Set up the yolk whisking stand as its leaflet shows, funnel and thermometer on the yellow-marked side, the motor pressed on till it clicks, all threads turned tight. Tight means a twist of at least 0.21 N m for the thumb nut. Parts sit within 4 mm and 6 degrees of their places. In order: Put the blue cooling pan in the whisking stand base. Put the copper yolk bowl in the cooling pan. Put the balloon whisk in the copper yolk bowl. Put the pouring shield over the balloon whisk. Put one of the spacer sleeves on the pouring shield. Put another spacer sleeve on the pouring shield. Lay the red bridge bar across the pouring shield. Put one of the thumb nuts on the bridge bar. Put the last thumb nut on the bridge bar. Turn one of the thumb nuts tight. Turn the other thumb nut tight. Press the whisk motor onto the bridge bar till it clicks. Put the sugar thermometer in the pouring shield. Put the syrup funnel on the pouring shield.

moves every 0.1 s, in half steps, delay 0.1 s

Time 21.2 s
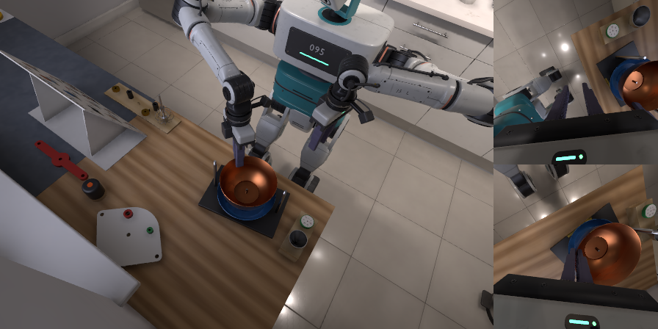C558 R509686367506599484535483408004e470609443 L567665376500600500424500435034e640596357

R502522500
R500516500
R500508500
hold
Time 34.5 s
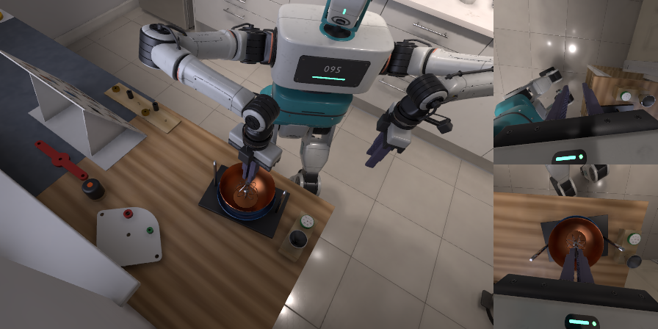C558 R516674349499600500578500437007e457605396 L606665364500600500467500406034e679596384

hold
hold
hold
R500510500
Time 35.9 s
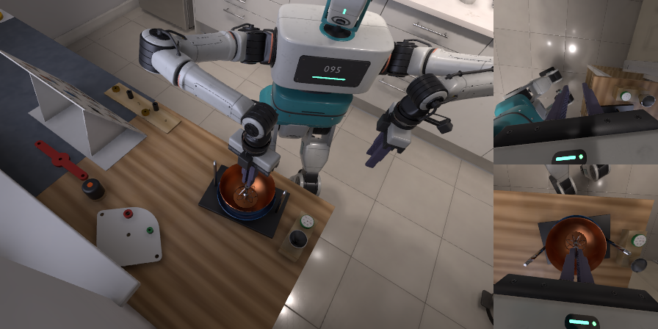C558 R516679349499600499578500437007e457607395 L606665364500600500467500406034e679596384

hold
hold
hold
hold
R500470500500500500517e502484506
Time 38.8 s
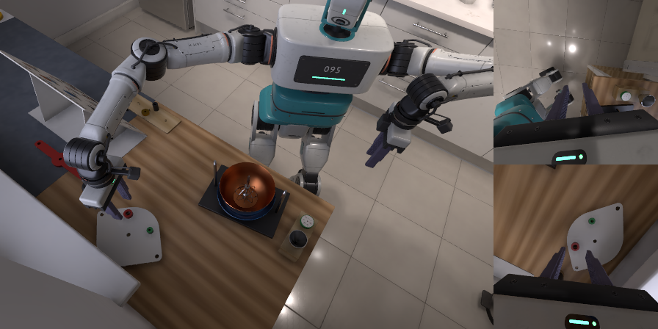C558 R426692332500600499481499402052e447619404 L606665364500600500467500406034e679597384

hold
hold
R500522500
R500546502502502498500
R500556502
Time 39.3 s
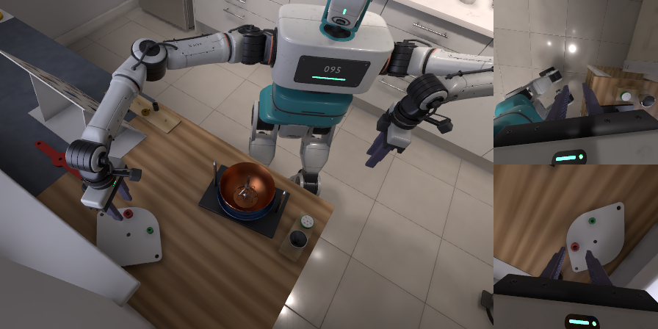C558 R426697332500600500481500402052e447621404 L607665364500600500467500406034e679597384

R500550500
R500538500
R500526500
R500514500
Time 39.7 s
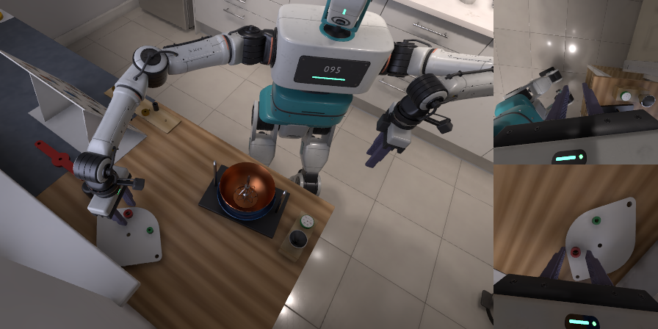C558 R426706332500600500480500402052e448625402 L606665364500600500467500406034e679597384

hold
hold
R500500500500500500460
R500500500500500500460
R500500500500500500460
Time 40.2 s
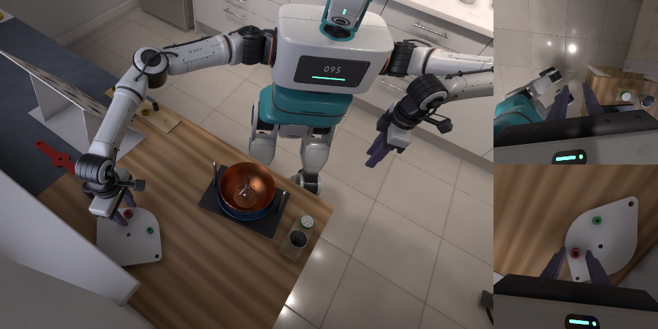C558 R426706332500600500480500402052e447625403 L606665364500600500467500406034e679597384

R500500500500500500460
R500500500500500500476
hold
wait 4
R508478502
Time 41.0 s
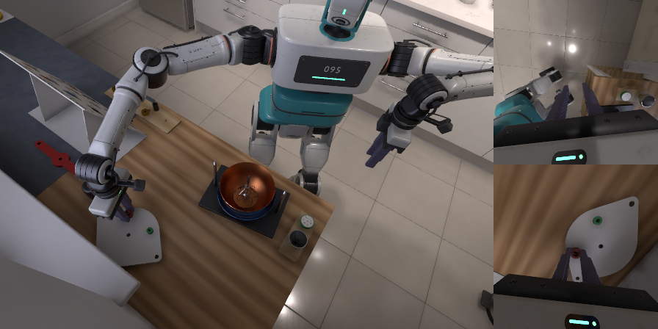C558 R426706332500600500480500402024e447625403 L606665364500600500467500406034e679597384

R520456505500498500500
R544440511
R565434516500498500500
R575432519500496500500
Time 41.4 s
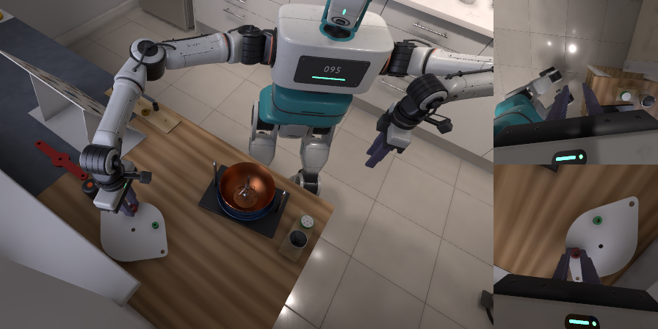C558 R435695334499600500482500402024e445620408 L606665364500600500467500406034e679597384

R579430521500496498500e491474530
R581430521500496498500e495474522
R581430521500496498500e498476514
R583432523502494498500
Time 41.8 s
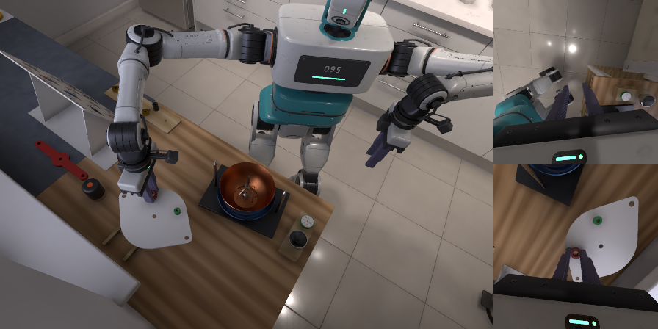C558 R450682339499600500484500401024e443616413 L606665364500600500467500406034e679596384

R583434523
R585434525500496498500
R585438529500494498500
R587444533500494498500
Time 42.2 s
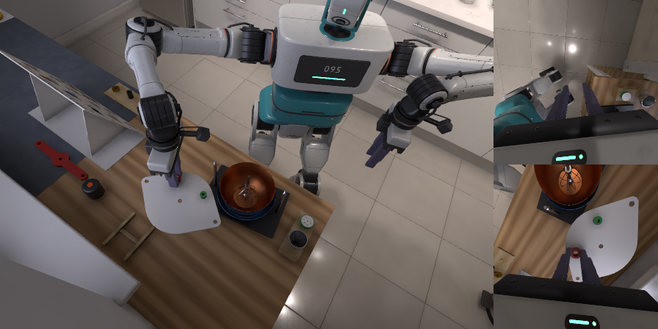C558 R470666345499600500489500401024e444611415 L606665364500600500467500406034e679596384

R589450535500494498500e510472496
R591464541500494498500e510472498
R594480547502494498500
R594498547502494498500
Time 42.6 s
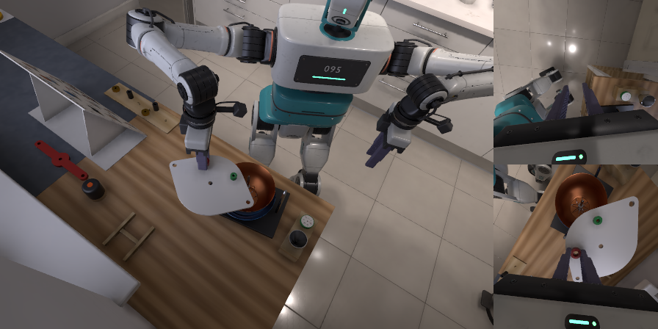C558 R489658354499600500493500400024e446605414 L606665364500600500467500406034e679596384

R593512541
R583518533500496498500
R567518526500496498500
R545512517500496498500
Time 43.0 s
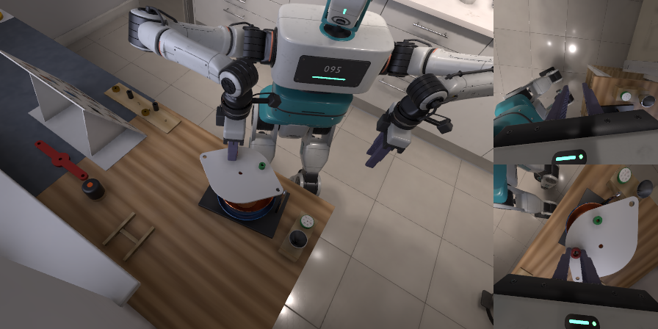C558 R505661362499600500496500400024e448603410 L607665364500600500467500406034e679596384

R528506511e508490494
R514504506e504492500
hold
hold
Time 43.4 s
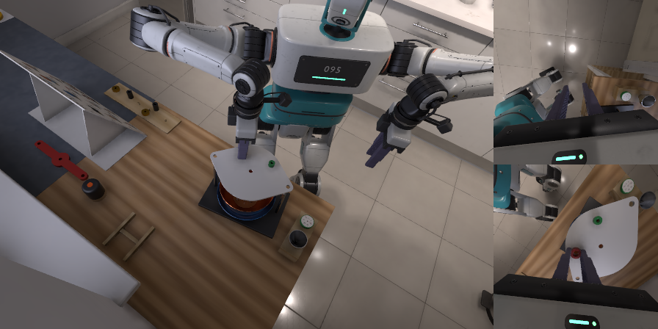C558 R510663364500600500497500400024e450601408 L606665364500600500467500406034e679596384

hold
hold
R500514500
R498530502
R498534502
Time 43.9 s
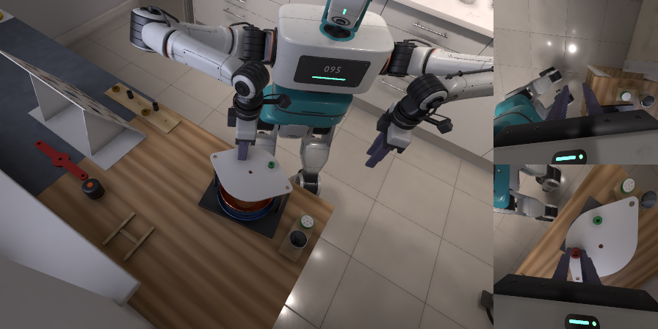C558 R510665364500600500497500400024e450602408 L606665364500600500467500406034e679596384

R500526500
R502520500
R502516500
R500508500
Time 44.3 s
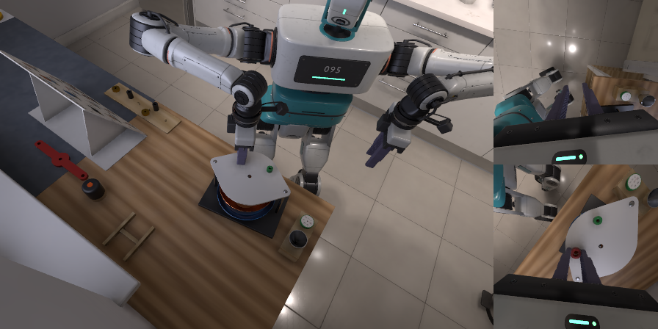C558 R510670364500600500497500400024e450604408 L606665364500600500467500406034e679596384

hold
hold
R500520500
R500542500
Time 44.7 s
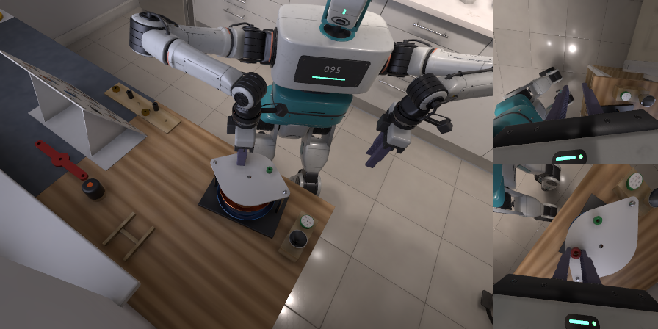C558 R510671364500600500497500400024e449605408 L606665364500600500467500406034e679596384

R500550500
R500542500
R500530500e498504500
R500520500
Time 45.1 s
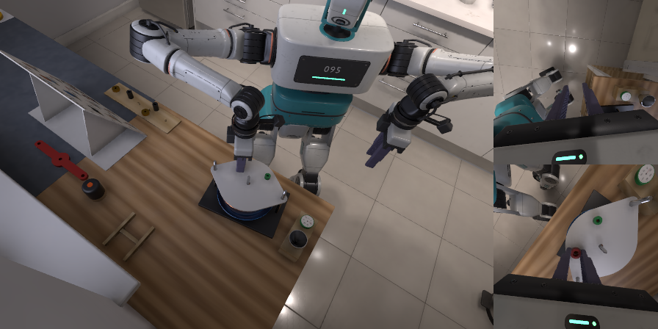C558 R510682364500600500497500400024e449608406 L606665364500600500467500406034e679596384

hold
R500502500
hold
hold
R500502500500500500521
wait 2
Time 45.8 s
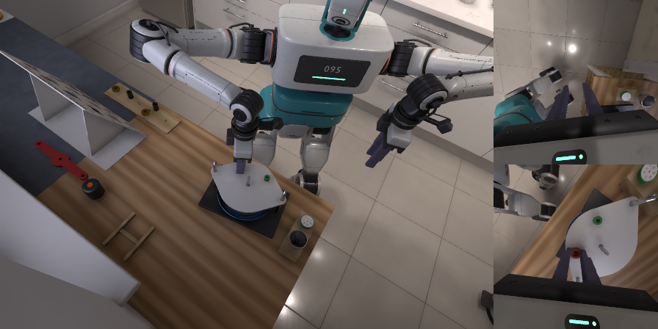C558 R510683364500600500497500400024e449608406 L606665364500600500467500406034e679596384

hold
hold
hold
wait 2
R498476496
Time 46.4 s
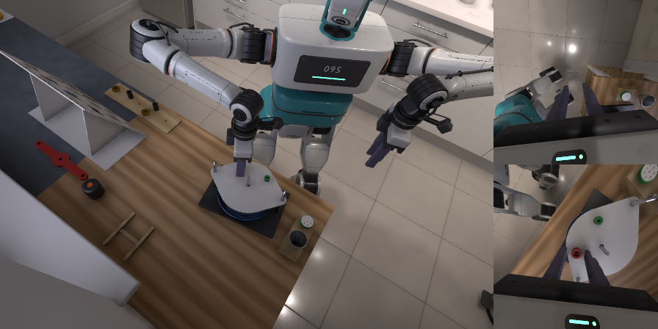C558 R510683364500600500497500400044e449608406 L606665364500600500467500406034e679596384

R496452490500504500500
R483442473500520500500
R466446451500536500500
R454448436500550500500
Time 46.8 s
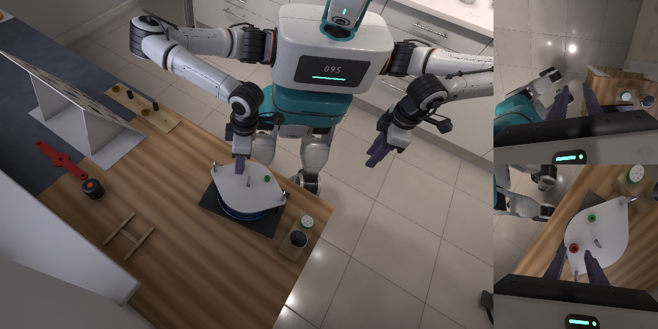C558 R508674359500600500487500401045e449606407 L607665364500600500467500406034e679596384

R446454428500558500500e512480492
R434472432500560500500
R424494443500562500500
R417528461500566502500
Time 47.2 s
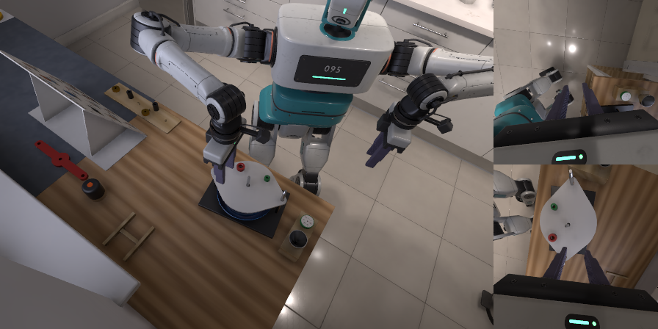C558 R495666345501600501447501415045e451604406 L607665364500600500467500406034e679596384

R417554483498568502500
R426570508498566502500
R437572526500564502500e471532541
R453564532500556502500e475528541
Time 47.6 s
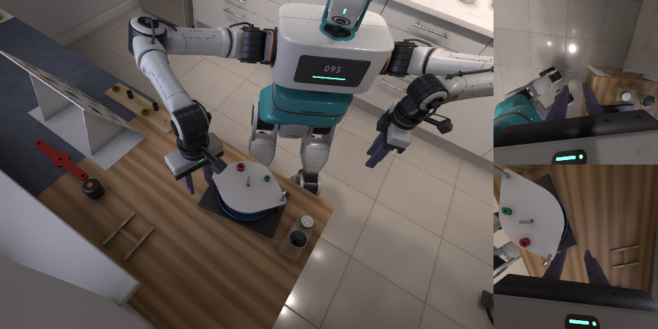C558 R480675342501600500416501447045e447609410 L606665364500600500467500406034e679596384

R467550529498546500500e477532539
R479536523498532500500e483530529
R488522514500520500500e490522514
R494510506
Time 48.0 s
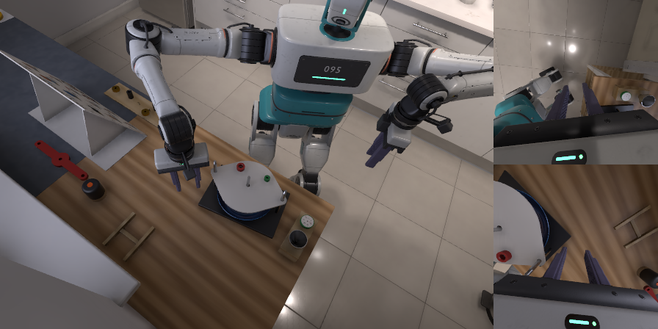C558 R472687348501600499402501479045e442616417 L606665364500600500467500406034e679596384

R498502502
hold
hold
B500500499
B500500494
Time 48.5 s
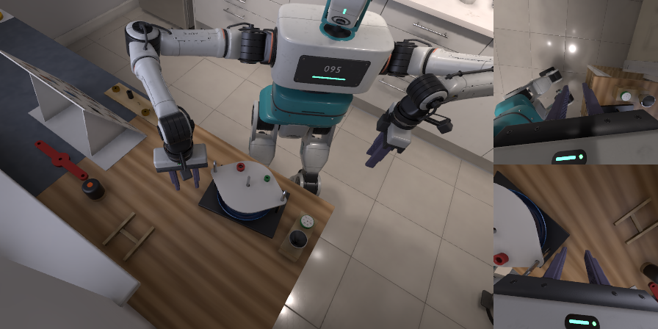C558 R471688349501600500401501483045e441617418 L606665364500600500467500406034e679596384

B500500484
B500500471
R498500502500502500500 L498500500 B500500459
B500500449
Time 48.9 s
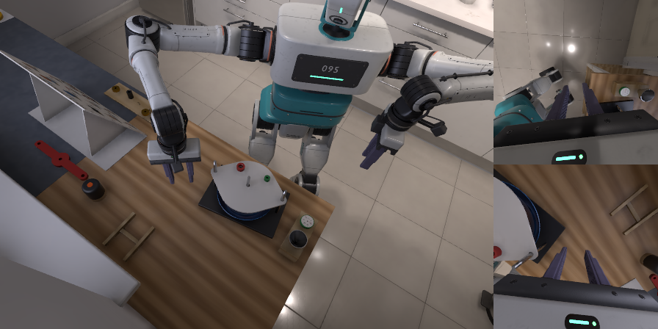C558 R465688356500600500401500489045e440617424 L601665362500600500461500408034e676596379

R498500502 B500500441
B500500434
L498500500 B500500428
B500500424
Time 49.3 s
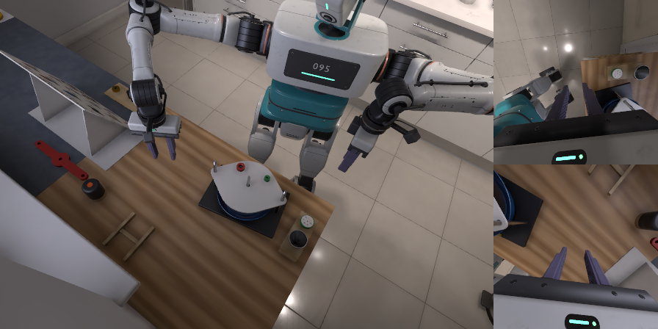C558 R448688378500600500400500508045e437617449 L583665358500600500445500417034e661596362

B500500423
B500500424
B500500426
B500500430
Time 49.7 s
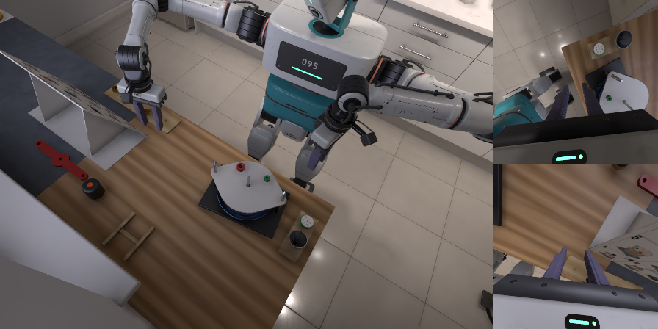C558 R433688413500600499406501534045e442617488 L559665359500600500425500434034e632596341

B500500436
B500500444
B500500454
B500500465
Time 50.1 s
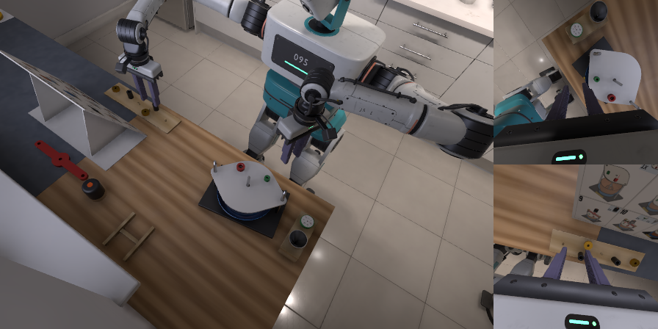C558 R429688436500600499412501548045e448617507 L544665363500600500416500446034e615596335

R500500498 L502500498 B500500476
B500500487
R500500498
R500500498 L502500500
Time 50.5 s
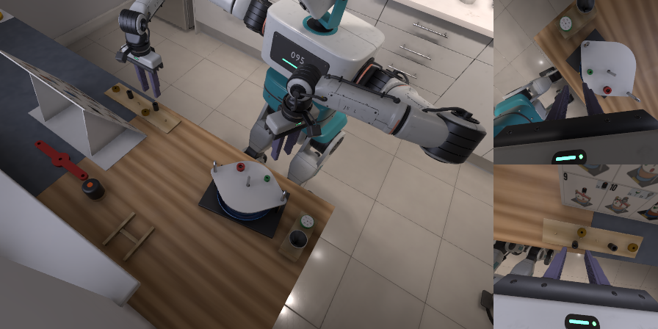C558 R428688445500600499416501554045e453617516 L539665365500600500412500452034e606596332

hold
hold
R500502500500500500495
R500510498
R500518496
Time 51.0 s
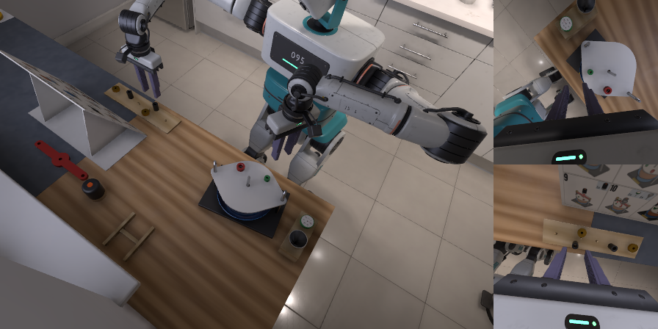C558 R428688444500600500416501554045e453617516 L539665365500600500412500452034e607596332

R500518496
R500514496
hold
hold
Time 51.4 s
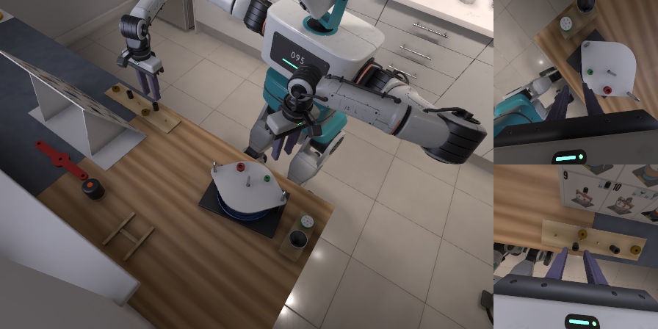C558 R428692444500600500416500554040e452618515 L539665365500600500412500452034e607596332

hold
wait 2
R500522502502502502500
R502544502
R502554502
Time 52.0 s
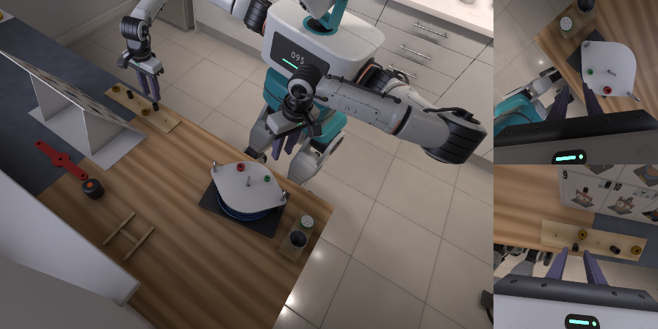C558 R428693444500600500416500554040e452618515 L539665365500600500412500452034e607596332

R500550500
R500538500
R500524500
R500512500
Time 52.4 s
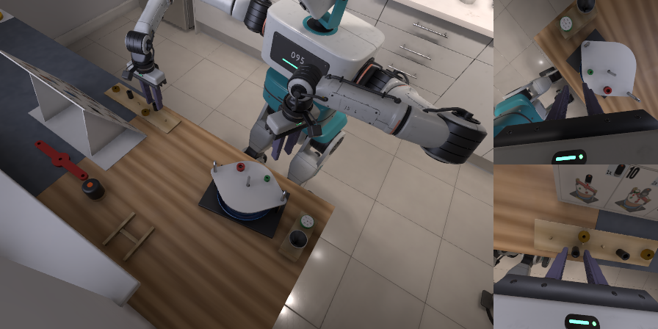C558 R429704444500600501416499554040e451621514 L539665365500600500412500452034e607596332

hold
hold
hold
R500500500500500500460
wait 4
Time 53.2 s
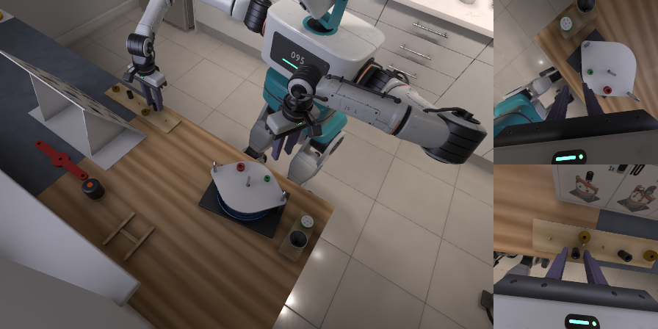C558 R429705444499600500416499554040e451621513 L539665365500600500412500452034e607596332

hold
hold
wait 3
R502476496 L521500479500490500500
R508454486500498500500 L543500459500478500500
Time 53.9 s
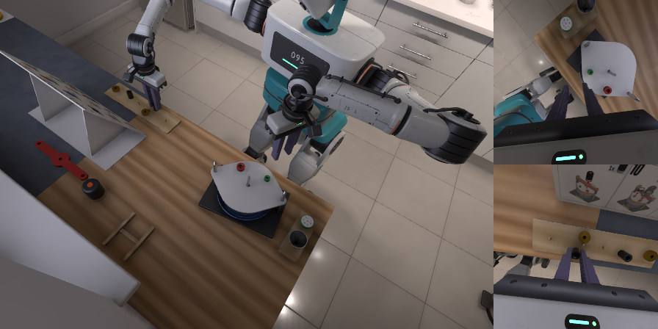C558 R429705444500600501416499554020e451621514 L540665365500600500413500451034e609597331

R521446459e493472470 L550498450500474500500
R532448437500496500500e488464450 L546498454500476500500
R535448423500494500500e488462436 L533500467500482500500
R539446419500492498500 L521500479500490498500
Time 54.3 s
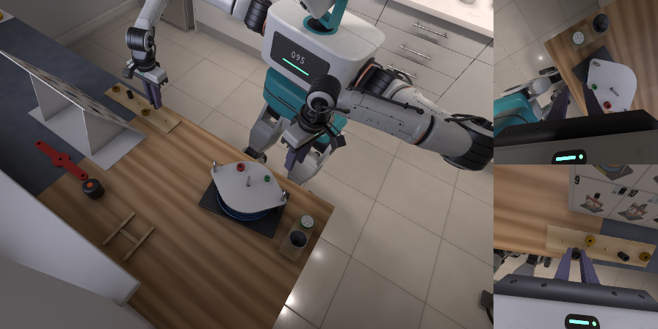C558 R434694434499600500415499552020e449614505 L550665355499600500423500436034e622601330

R541444417500490498500 L510500490500496498500
R541446417500490500500
R543446416500490500500
R543446416498490500500
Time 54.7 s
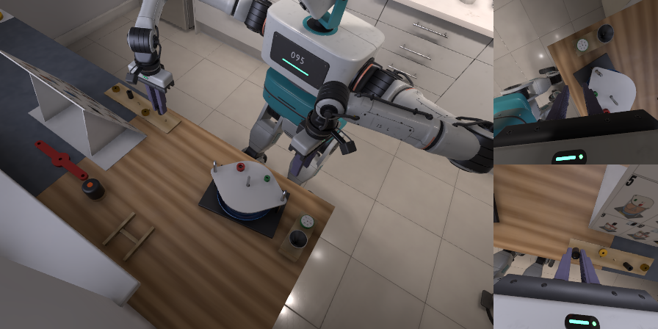C558 R442683418500600501412499547020e448608492 L552665353500600500425500434034e623602330

R543448416498490500500e513466424
R547448418500488500500e519466421
R551450418500488500500e523470421
R555454420498488500500e527476423
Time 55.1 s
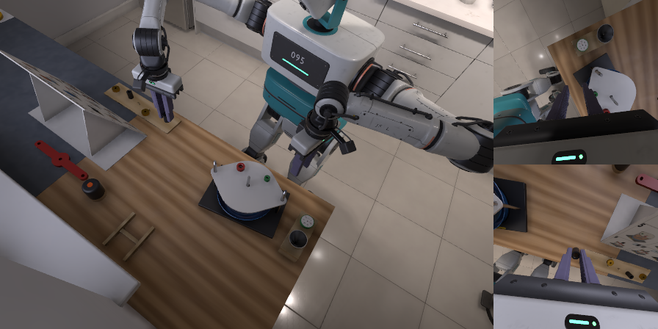C558 R453670398500600501408499538020e453600470 L552665353500600500425500434034e623602330

R561460422498488500500e531480423
R567468424500488500500e535484423
R573478423500488500500e539488423
R576488425498486500500e542494427
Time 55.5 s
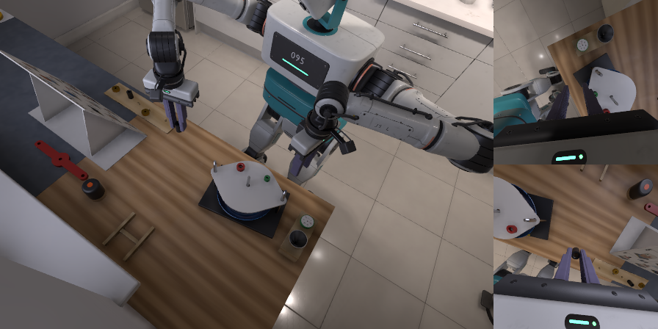C558 R467662381499600501405499530020e461596453 L552664353500600500425500434034e623602330

R578496427498486500500e546498428 L500500500
R576500431498488500500
R568502442498488500500
R554502452498490500500
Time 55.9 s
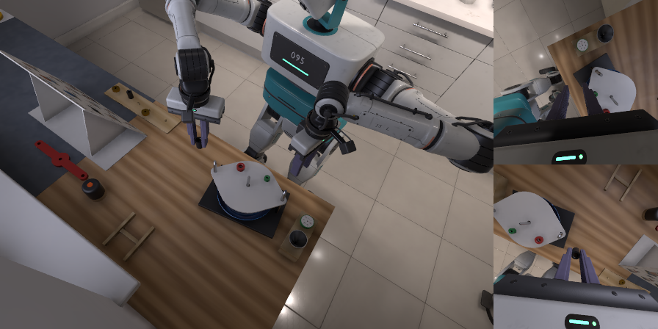C558 R482661368499600501402499521020e469596441 L552665353500600500425500434034e623602330

R537502467500494498500
R521502479500496498500
R510500492
hold
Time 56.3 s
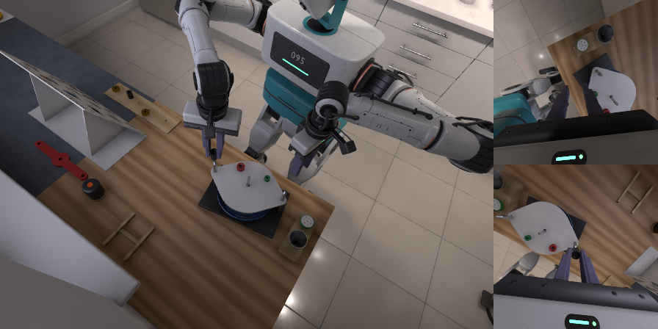C558 R491661360500600501401500516020e476597433 L552665353500600500425500434034e623602330

R500500500
hold
hold
hold
R500516502
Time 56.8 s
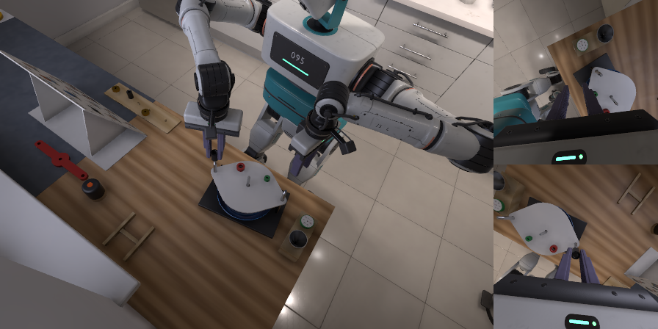C558 R491661360500600501401500516020e476597433 L552665353500600500425500434034e623602330

R500532502498500500500
R500532500
R500522500
R500512500
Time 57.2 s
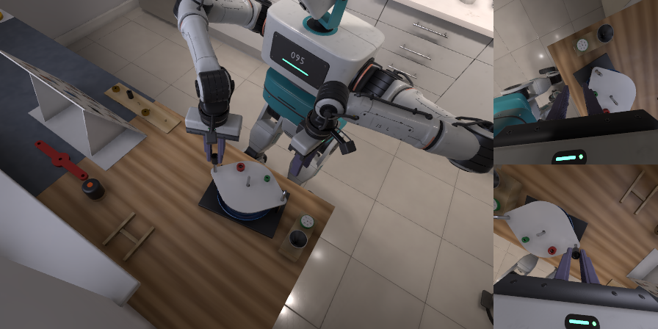C558 R491667360500600500401500516020e474599433 L552665353500600500425500434034e623602330

hold
hold
hold
R500522500
R500544500
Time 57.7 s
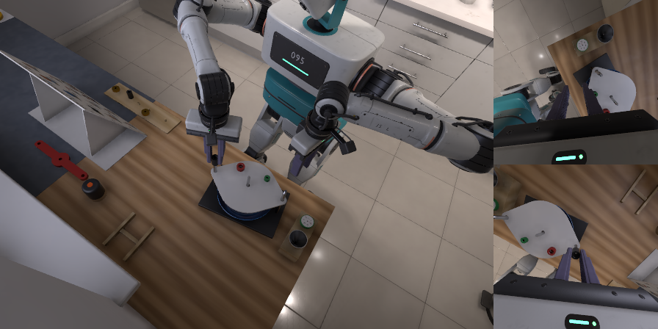C558 R491668360500600500401500516020e474600433 L552665353500600500425500434034e623602330

R500552500
R500544498
R500532498
R500520498
